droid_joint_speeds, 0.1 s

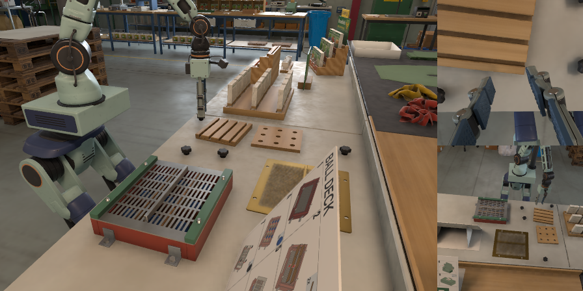R joints -36 20 -7 121 3 39 12, 380 194 111, 1 -1 -100, 26 -96 1, 47. Torso joints 339. Base. Camera 767 -768 500, -28 84 -46, 95 32 0

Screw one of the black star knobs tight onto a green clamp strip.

[-0.34, 0.13, 0.35, -0.21, -0.19, 0.09, -0.23, 0.66, 0.000, 0.000, 0.000, 0.00]
